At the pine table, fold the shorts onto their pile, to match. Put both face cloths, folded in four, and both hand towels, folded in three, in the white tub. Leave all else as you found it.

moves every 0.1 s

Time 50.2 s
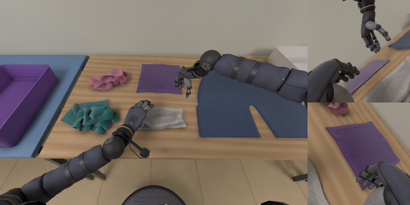C552 R537626367500598480457518588060t514510624i521584626m504584626r488584622l473587609e607563301 L494635336528577558467564431090t515506625i521401626m504401626r487401622l473402605e402621252 E500552

L499500516
L499500515500499500500
L499499515
L498499516
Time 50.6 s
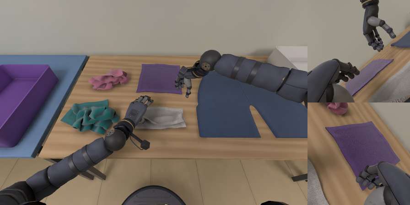C552 R537626367500598480457518588060t514510624i521584626m504584626r488584622l473587609e607563301 L493635343528577558467564431090t515506625i521401626m504401626r487401622l473402605e403621257 E500552

L498498516
L498498516e498495513
L497498515
L497498515
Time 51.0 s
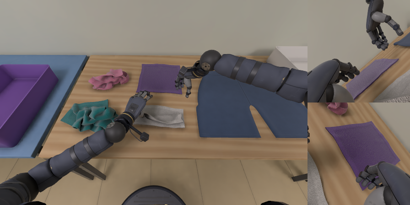C552 R537626367500598480457518588060t514510624i521584626m504584626r488584622l473587609e607563301 L492634350528577558467564431090t515506625i521401626m504401626r487401622l473402605e403619262 E500552

L498498516
L498498516
L498498515
L498498512
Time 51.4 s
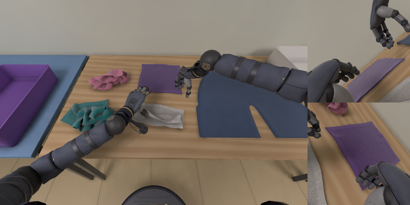C552 R537626367500598480457518588060t514510624i521584626m504584626r488584622l473587609e607563301 L491633357528577558467564431090t515506625i521401626m504401626r487401622l473402605e404618266 E500552

L498500508
hold
L500499501
hold
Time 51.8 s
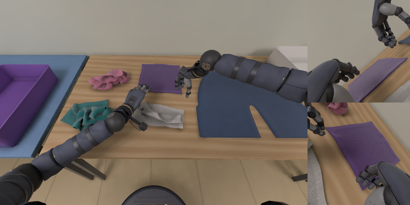C552 R537626367500598480457518588060t514510624i521584626m504584626r488584622l473587609e607563301 L491633359528577558467564431090t515506625i521401626m504401626r487401622l473402605e404617268 E500552

hold
hold
hold
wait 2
R502499500m500501500r500501500 L503501496500501500500
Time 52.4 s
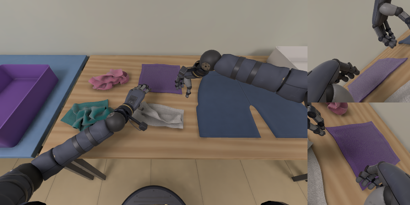C552 R537626367500598480457518588060t514510624i521584626m504584626r488584622l473587609e607563301 L491633359528577558467564431090t515506625i521401626m504401626r487401622l473402605e404617268 E500552

R505498501t501499500i500501500l500501500 L505501491500502500500
R508497502r500501500 L508501487500503500500
R510497502t500498500i500502500m500501500r500501500l500501500 L510501486500504500500
R512497501i500501500r500501500 L512502486500505500500
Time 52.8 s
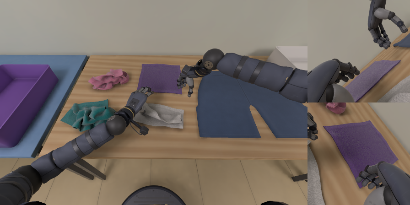C552 R540625367500598480456518588061t515509624i521585626m504585625r487586622l473588609e609563300 L494633355530577557464564432090t515506625i521401626m504401626r487401622l473402605e404618266 E500552

R513497502i500501500m500502500r500502500l500501500 L513502487500505500500
R513496502t500499500i500501500r500501500 L515501489500504500500e503501502
R514496502t500498500r500501500l500501500 L516501491500503500500e505502503
R515496503i500501500r500501500 L516501493e509504502
